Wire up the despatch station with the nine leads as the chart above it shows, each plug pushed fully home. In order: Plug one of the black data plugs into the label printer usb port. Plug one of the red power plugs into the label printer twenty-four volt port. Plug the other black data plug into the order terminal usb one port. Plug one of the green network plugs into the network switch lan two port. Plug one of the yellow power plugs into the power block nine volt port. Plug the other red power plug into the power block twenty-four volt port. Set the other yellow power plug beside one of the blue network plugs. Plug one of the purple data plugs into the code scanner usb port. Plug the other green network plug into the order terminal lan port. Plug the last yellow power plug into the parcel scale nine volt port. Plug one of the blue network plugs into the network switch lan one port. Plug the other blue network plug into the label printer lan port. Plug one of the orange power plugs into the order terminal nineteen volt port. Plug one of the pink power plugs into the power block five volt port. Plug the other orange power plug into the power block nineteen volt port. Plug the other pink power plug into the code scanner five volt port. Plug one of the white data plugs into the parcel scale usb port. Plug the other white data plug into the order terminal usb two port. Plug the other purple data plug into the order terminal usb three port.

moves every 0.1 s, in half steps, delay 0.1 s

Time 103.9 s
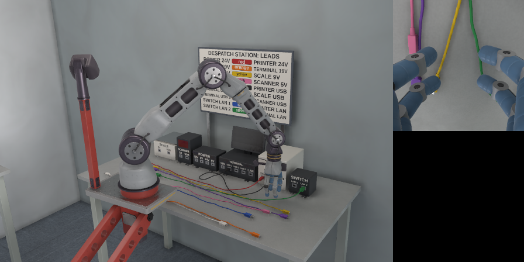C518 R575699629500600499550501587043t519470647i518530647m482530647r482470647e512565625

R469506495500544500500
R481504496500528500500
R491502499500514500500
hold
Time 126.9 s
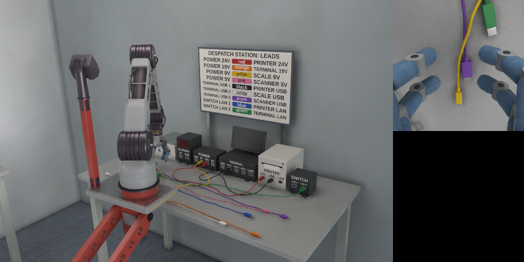C518 R441700735500600501420500440042t518471647i518529647m482529646r482471647e437555688

R459520554497498500500t500510500i500490500m500490500r500510500
R448526571t500505500i500495500m500496500r500505500
R452538564t500505500i500495500m500496500r500505500
R468544546t500503499i500495499m500496499r500505499
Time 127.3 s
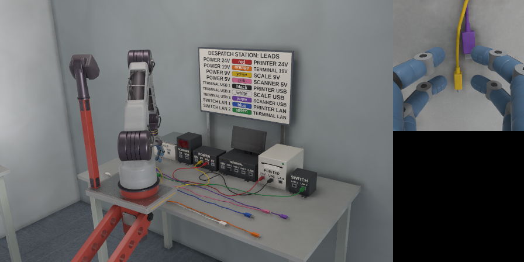C518 R432706747500600499420499439025t518480647i518521647m482522646r482479647e432563697

R483542525t500510496i500485495m500485495r500515495
R494532508t500501500i500499500m500499500r500501500
R500516500t500504499i500494498m500495499r500505498
Rt500496502i500507502m500506503r500493503
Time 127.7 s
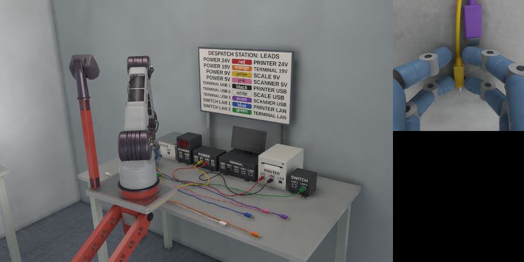C518 R430712751500600499420499440012t518485645i518513645m482515645r482486645e430569701

R500502500m500504502r500495502
hold
Rt500500501i500500501m500500501r500500501
Rt500504501i500496501m500496501r500503501
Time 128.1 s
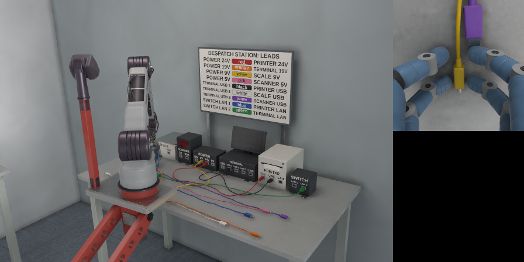C518 R430712751500600500420500440019t518483646i518518646m482517646r482484646e430569701

Rr500504500
Rt500505500i500495500m500495500r500505500
Rt500506500i500494500m500494500r500505500
Rt500506500i500494500m500494500r500505500
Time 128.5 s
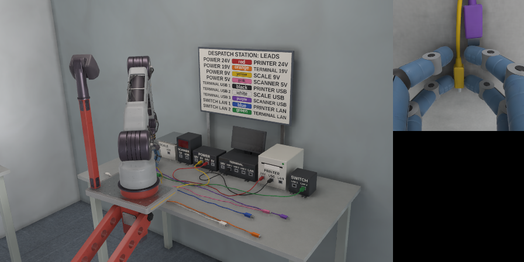C518 R430712751499600500420499439007t518489647i518512647m482513647r482487647e430569701

Rt500506500i500494500m500499500r500499500
Rt500506499i500494499m500500499r500500499
Rt500507499i500493499
Rt500507499
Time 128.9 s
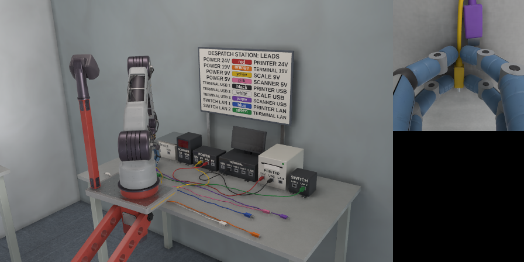C518 R430712751499600500420499440001t518493648i518510648m482513647r482487647e430569701

Rt500510495i500486494m500486495r500512495
Rt500519490i500473486m500474488r500525489
Rt500525484i500464477m500466480r500533481
Ri500465478m500467481r500532482
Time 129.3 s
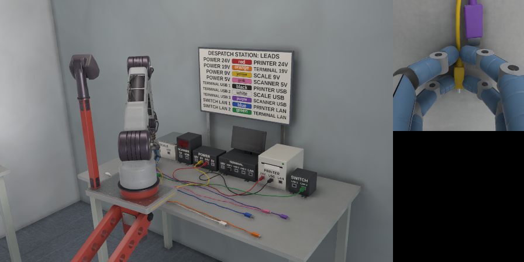C518 R430712751500600500420500440000t518494648i518508647m482511646r482489646e430569701

Rt500525485
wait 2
R500486497
R500464497
R498430499
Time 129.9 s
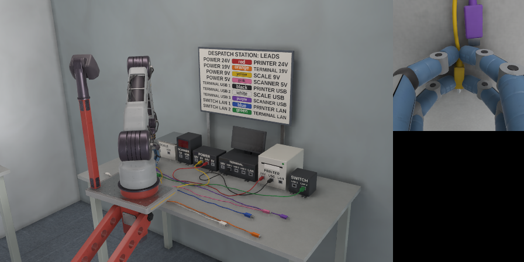C518 R430710750500600500420500440000t518494647i518508647m482511646r482489646e430566699

R495410494
R477406469
R460418442
R440438419
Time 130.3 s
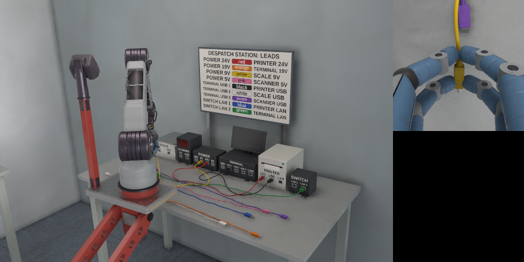C518 R427692746500600500420500440000t518494647i518508647m482511646r482489646e428553686

R432464413
R431512444
R439558486
R452588520
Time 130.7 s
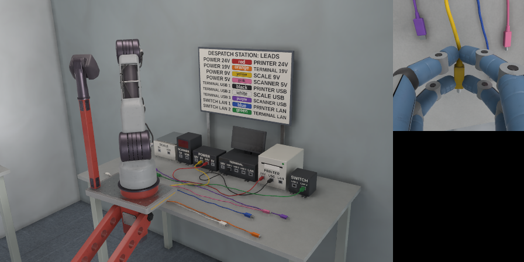C518 R413689733500600500420500439000t518494647i518508647m482511646r482489646e421550681

R468590531
R486576527
R494558513
R498542503
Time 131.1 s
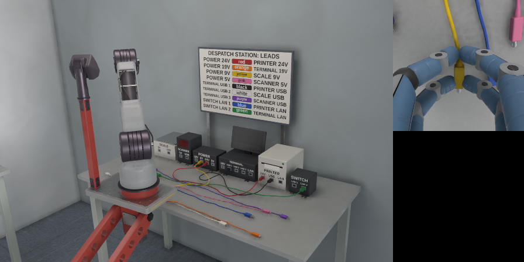C518 R407705738500600499420499440000t518494647i518508647m482511646r482489646e417560692

R499532502
R500516500
hold
R500500500
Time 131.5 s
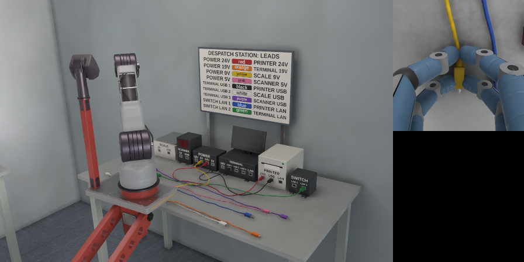C518 R407712738500600500420499440000t518494647i518508647m482511646r482489646e416565696

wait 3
Rt500522487i500470481m500471483r500528484
Rt500509494i500485491m500484493r500515493
Rt500493498i500503498m500501499r500498499
Rt500488499i500510499m500507500r500493500
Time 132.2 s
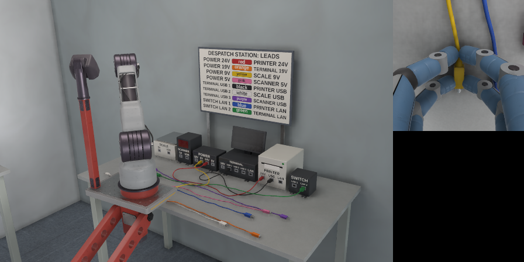C518 R407712738499600500420499440001t518492646i518509646m482512646r482488646e416565696

Rt500488500i500512500m500508500r500492500
Rt500493501i500509501m500507501r500493501
Rt500499501i500503501m500503501r500498501
hold
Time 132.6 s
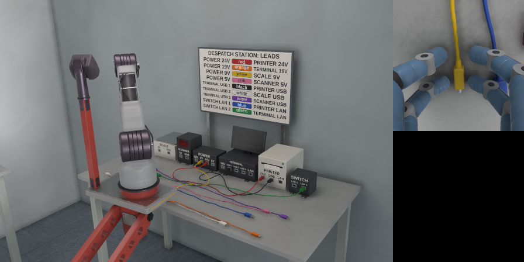C518 R407712738499600500420499440022t518481647i518519647m482520647r482481647e416565696

Rt500501500m500499500
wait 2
R500484500t500497500i500503500m500503500r500497500
R503464500t500493500i500506500m500506500r500494500
R513438495500498500500t500490500i500509500m500509500r500491500
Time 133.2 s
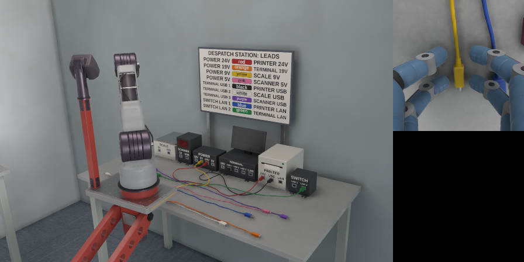C518 R407708738499600500420499440027t518479647i518521647m482521647r482479647e416562694

R532428489t500492500i500509500m500509500r500491500
R568438472500496500500t500495500i500506500
R600462458498494499500
R617480452498494499500
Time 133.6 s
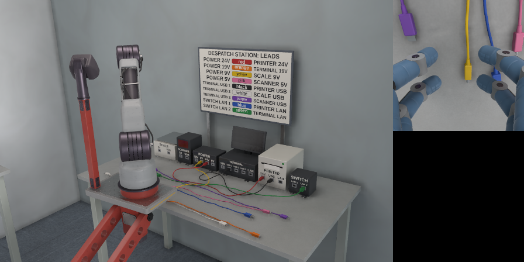C518 R417697734499600500422500438043t518470647i518530647m482530647r482471647e422554686

R618494451498494499500
R613510454501496498500
R602522459501496498500
R575522470
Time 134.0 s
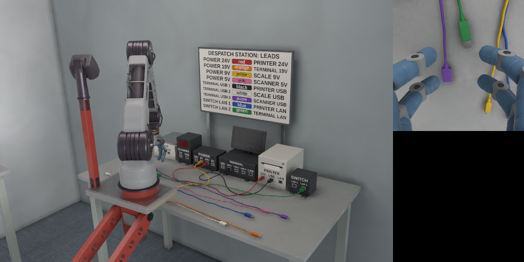C518 R441696724500600500424500435044t518470647i518530647m482530647r482470647e436549681

R548518480
R521510491
hold
hold
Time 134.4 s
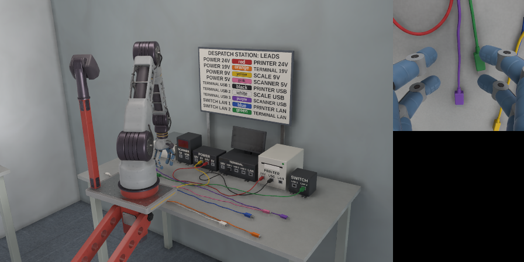C518 R450699720500600500425500434044t518470647i518530647m482530647r482470647e443551682

hold
R500500500
R495502507t500504500i500496500m500496500r500504500
R486508517t500505500i500494500m500494500r500506500
R469516534t500505500
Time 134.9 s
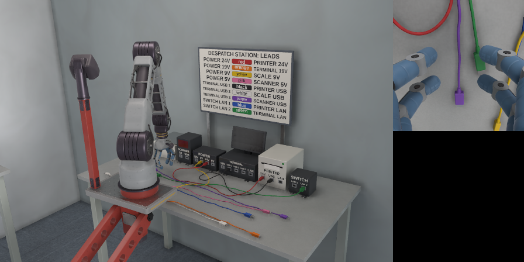C518 R449700721500600500425500434040t518472647i518528647m482528647r482472647e442551683

R452524554t500505500i500494500m500494500r500506500
R450536558t500504499i500495499m500495499r500505499
R462544544t500511497i500484495m500484495r500516495
R480544525t500502499i500497499m500497499r500503499
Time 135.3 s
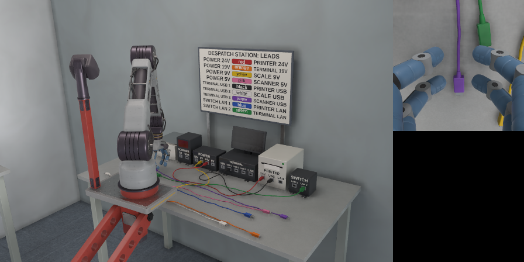C518 R440706731500600500425500434026t518479646i518521646m482521646r482479646e436559692

R491534509t500498501i500503501m500503501r500497501
R499522502
R500510500
hold
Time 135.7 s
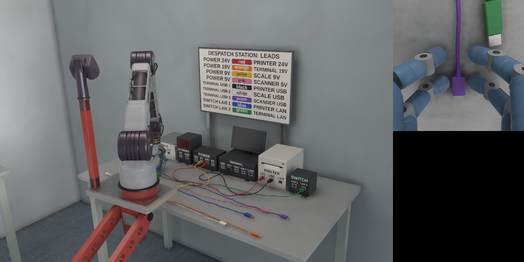C518 R438712733500600500425500434025t518479646i518520646m482520646r482480646e436563696

hold
Rt500501501i500499501m500500501r500500501
Rt500504500i500496500m500496500r500504500
R500504500t500505500
Rt500506500i500495500m500495500r500505500
Rt500505500i500495500m500496500r500504500
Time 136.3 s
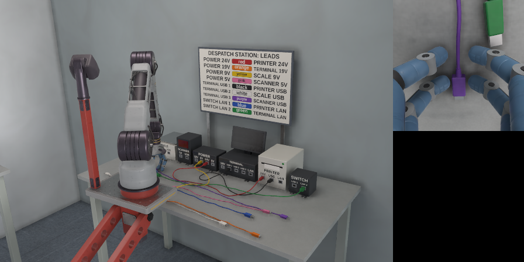C518 R438712733500600500425500434020t518482647i518518646m482518646r482482646e436563696

Rt500505500m500496500r500504500
Rt500505500i500495500m500500501r500499500
Rt500503498i500495498m500495498r500505498
Rt500510495i500484493m500483493r500518493
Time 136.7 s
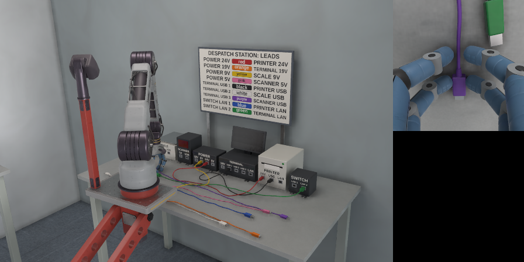C518 R438712734500600500425500434007t518489647i518512646m482515647r482484646e436563696

Rt500517491i500475486m500472486r500529486
Rt500517491i500477486m500470484r500531484
Ri500478487m500469483r500531483
hold
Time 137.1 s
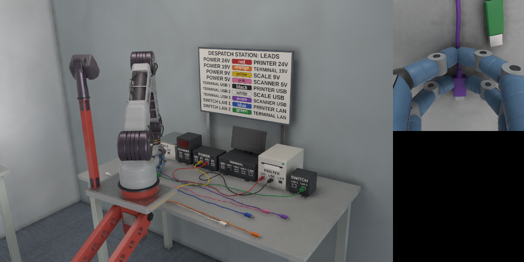C518 R438712733500600500425500434000t518494644i518504643m482514645r482487645e436563696

hold
R501484498t500516491
R503462500
R507434500500510500500
R513420502500522500500
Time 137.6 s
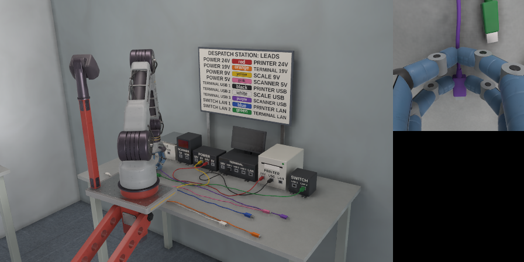C518 R439707733500600500424500435000t518494644i518504643m482514645r482487645e436560694

R525438503500538500500
R535468505498554499500
R543488505498564499500
R542490503500566500500
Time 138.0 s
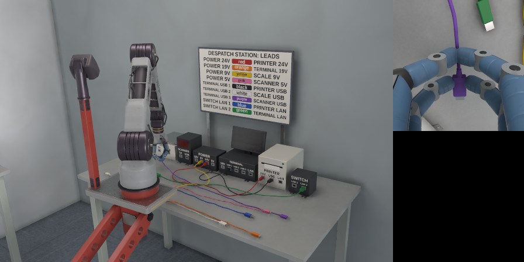C518 R446696734500600500405500467000t518494644i518504643m482514645r482487645e440553685

R542494503500564500500
R541492504500564500500
R543492505498564499500
R543492505498564499500
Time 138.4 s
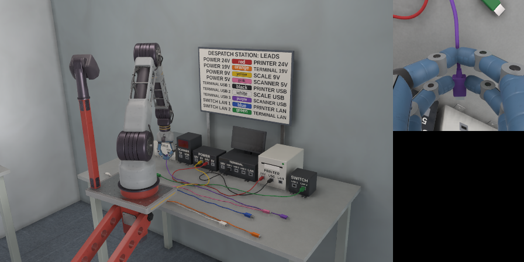C518 R455694735500600499401500514000t518494644i518504643m482514645r482487645e445553684

R543494505500564500500
R543500505501562498500
R543524518501550498500
R543548530500534500500
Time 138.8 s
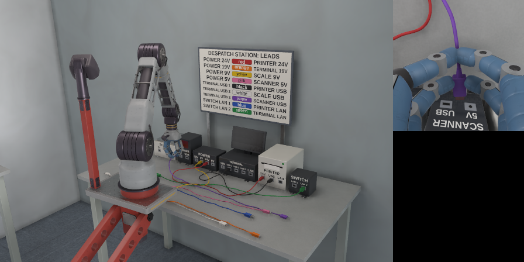C518 R464695737500600500416500554000t518494644i518504643m482514645r482487645e450555685

R534552529500518500500
R519540521
R509522511
hold
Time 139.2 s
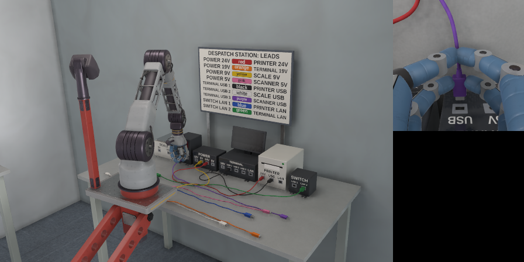C518 R469704742500600499421500561000t518494644i518504643m482514645r482487645e454562692

hold
hold
R504498508
R510496514
R513496516499500502500
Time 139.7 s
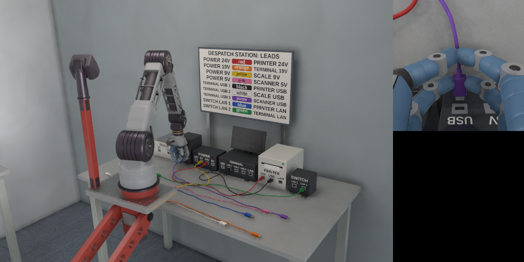C518 R469704742500600500421500561000t518494644i518504643m482514645r482487645e454562692

R511498515
R512500514
R512500514
R511500515
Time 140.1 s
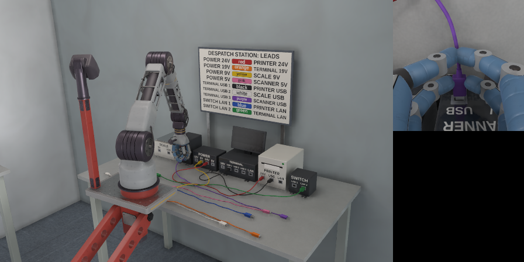C518 R472703745499600499421500561000t518494644i518504643m482514645r482487645e456564694

R510500517
R510500514
hold
hold
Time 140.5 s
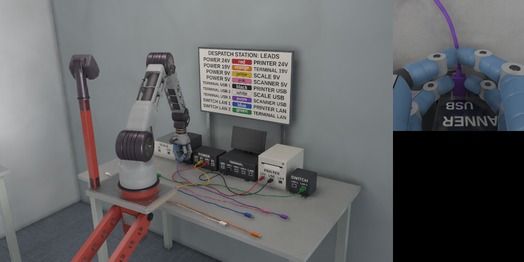C518 R473703747499600499421500561000t518494644i518504643m482514645r482487645e456565694

hold
R504498505t500513493i500481489m500472486r500528486
R502498504t500503498i500494497m500484494r500515494
Rt500491502i500509503m500499500r500499500
R500500503t500487503i500514504m500505501r500494501
Ri500513503r500494500
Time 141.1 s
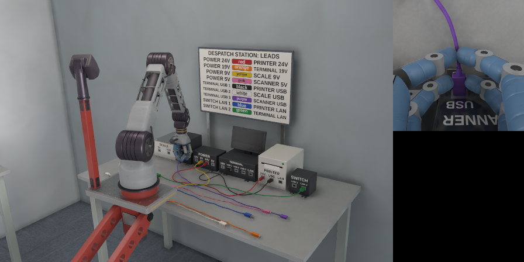C518 R473703747499600499421500561009t518486646i518511645m482516646r482484646e456564694

Rm500505500r500495500
Rm500502500r500498500
hold
R500496497t500498500i500502500m500501500r500499500
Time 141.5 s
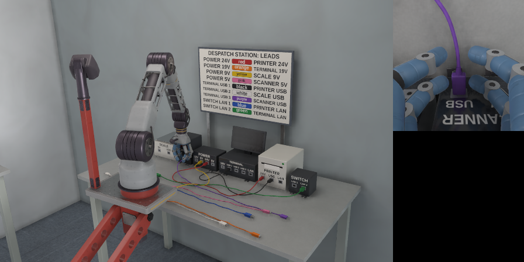C518 R473703747499600499421500561021t518481647i518518646m482520647r482480646e456564694

R498482496t500495499i500506500m500504500r500496500
R492466490t500492499i500509500m500508500r500492500
R475452463500494500500t500491500i500509500m500509500r500491500
R460450438500484500500
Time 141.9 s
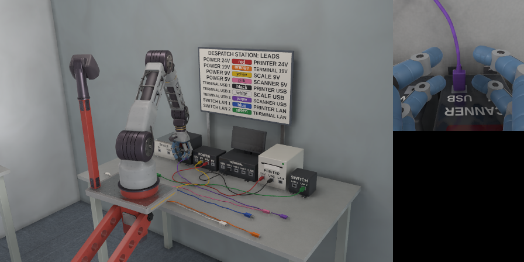C518 R471697744499600499420500560038t518473646i518527646m482527647r482474646e454559689

R464470433500464500500
R478496441500446500500
R487508445500438500500i500501500
R489510446500436500500
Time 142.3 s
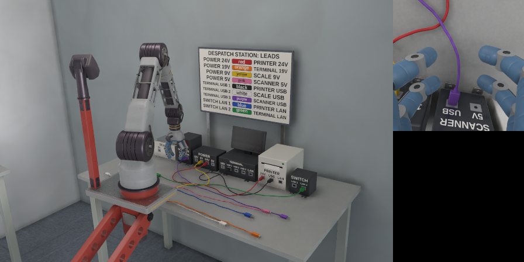C518 R465694730500600500404500529043t518470647i518530646m482530647r482470646e451552682

R490510449500436500500
R490510449500436500500
R491510447499436502500
R491510447499436502500
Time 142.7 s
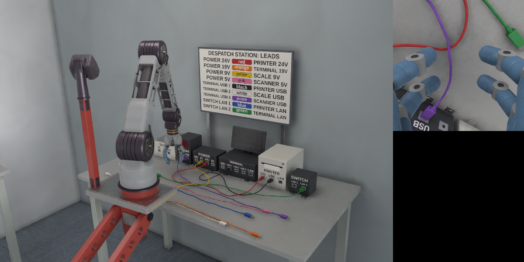C518 R463696719500600500402500482044t518470647i518530646m482530647r482470646e450549678

R491510447500436500500
R490510449500436500500
R490510449500436500500
R490510451500440500500
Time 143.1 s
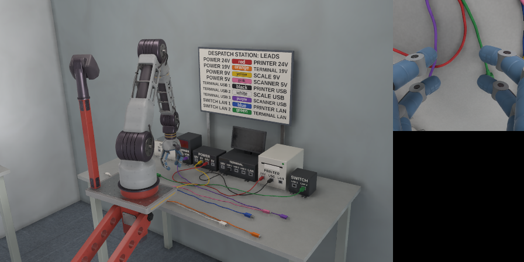C518 R461698709500600500420500440044t518470647i518530647m482530647r482470646e450547676

R493506461500454500500
R496504475500470500500
R498502489500484500500
R498502496
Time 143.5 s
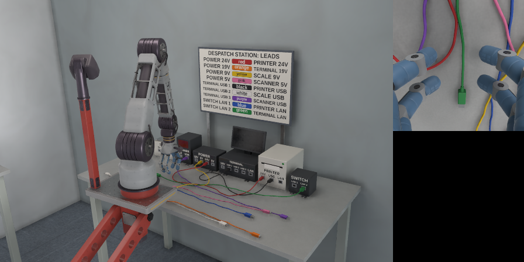C518 R460699703500600500438500422044t518470647i518530647m482530647r482470646e450547674

hold
R500500500
R499500502t500502500i500498500m500498500r500501500
R489506509500502500500t500505500i500495500m500495500r500505500
R475512519500504500500t500505500r500508500
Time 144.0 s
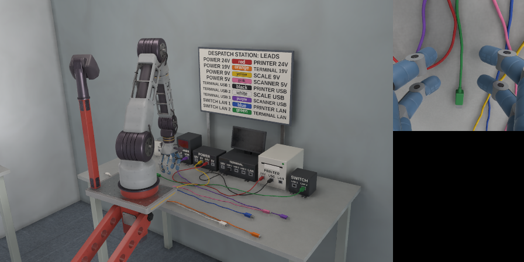C518 R459699703500600500438500422042t518471647i518529646m482529647r482471646e450547675

R453522535500508500500t500505500i500495500m500495500r500505500
R438530547500510500500t500505500i500495500m500495500r500505500
R446542543500508500500t500504500i500495500m500495500r500504500
R464544526500506500500t500503499i500496499m500495499r500505499
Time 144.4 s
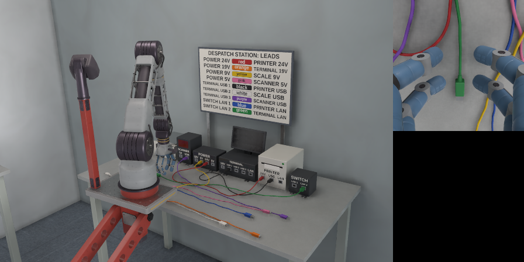C518 R449705711500600500433500425029t518478647i518523646m482523647r482478646e443553685

R484540513t500510496i500486495m500485495r500515495
R493530503t500501500i500498500m500498500r500501500
R500516500t500506499i500491498m500491498r500508498
Rt500495502i500506502m500507502r500493502
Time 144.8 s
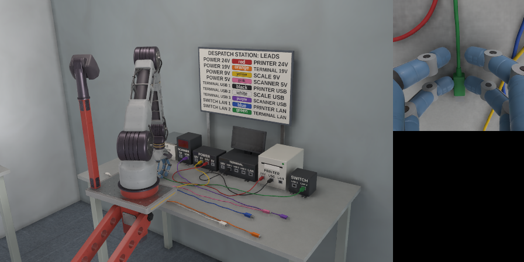C518 R446712713500600500432500427013t518485644i518514644m482514644r482486644e442557690

Ri500506502r500494502
Rm500508502r500493502
Rt500499501i500500501m500501501r500498501
Rt500504501i500496501m500497501r500503501
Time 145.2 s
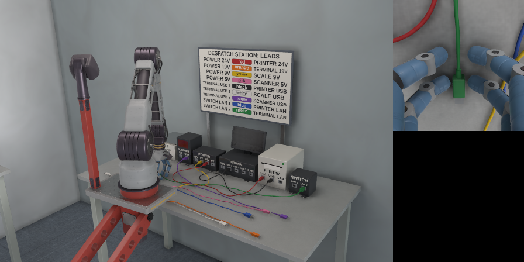C518 R446712713500600500432500427022t518481646i518518646m482519646r482481646e442558690

R500504500
Rt500505500i500495500m500495500r500505500
Rt500506500i500494500m500495500r500505500
Rt500506500m500495500r500505500
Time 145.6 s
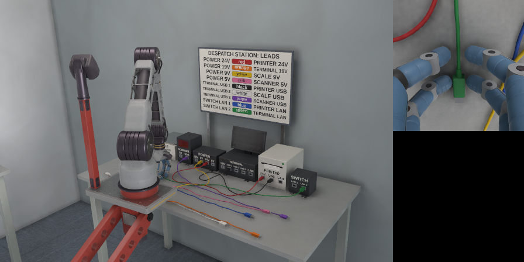C518 R446712713500600500432500427011t518486647i518513647m482515647r482485647e442558690

Rm500499500r500502500
Rt500507496i500489495m500488495r500512495
Rt500513492i500479488m500477488r500523488
Rt500518490i500473484m500469484r500531484
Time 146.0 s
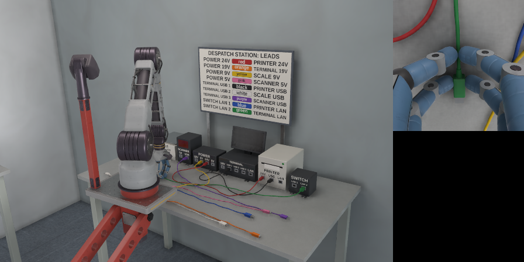C518 R446712713500600500432500427000t518493645i518506644m482513646r482487646e442558690

Rt500519490i500473484m500468483r500532483
Rt500517491i500475485
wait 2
R500484500
R503464500
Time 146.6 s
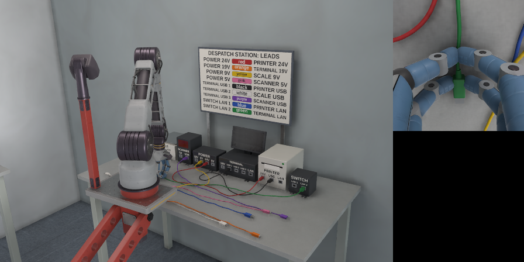C518 R446712713500600500432500427000t518495644i518505644m482512646r482488646e442557690

R513436495500504500500
R530424489500512500500
R567438471500530500500t500516491r500531483
R603470458497544500500i500476485
